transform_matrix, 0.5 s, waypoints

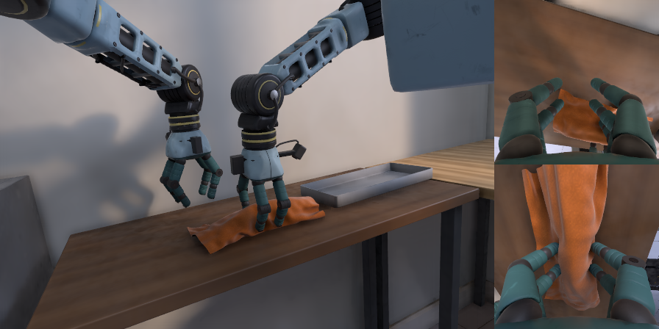R 406 63 25, 13 -2 -99, -98 15 -13, 42, tips 19 -31 131, 19 28 130, -19 27 131, -19 -29 130. L 527 147 62, 6 -1 -100, 11 -99 2, 39, tips 19 28 131, 19 -28 131, -19 -28 131, -19 28 131. Base. Camera -17 326 216, 85 -49 -18, -51 -85 -11
right matrix: -0.155 -0.980 0.126 0.406 -0.988 0.154 -0.020 0.063 0.000 -0.128 -0.992 0.025; gripper: 0.042; thumb: 0.019 -0.031 0.131; index: 0.019 0.028 0.130; middle: -0.019 0.027 0.131; ring: -0.019 -0.029 0.130
left matrix: 0.993 0.107 0.055 0.527 0.108 -0.994 -0.009 0.147 0.054 0.015 -0.998 0.062; gripper: 0.039; thumb: 0.019 0.028 0.131; index: 0.019 -0.028 0.131; middle: -0.019 -0.028 0.131; ring: -0.019 0.028 0.131
base: 0.000 0.000 0.000

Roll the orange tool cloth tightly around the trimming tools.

right matrix: -0.155 -0.979 0.130 0.406 -0.988 0.154 -0.021 0.063 0.000 -0.132 -0.991 0.025; gripper: 0.038; thumb: 0.019 -0.029 0.131; index: 0.019 0.026 0.130; middle: -0.019 0.025 0.130; ring: -0.019 -0.027 0.130
left matrix: 0.993 0.107 0.055 0.528 0.108 -0.994 -0.009 0.147 0.054 0.015 -0.998 0.062; middle: -0.019 -0.028 0.132; ring: -0.019 0.029 0.131
base: 0.000 0.000 -0.001
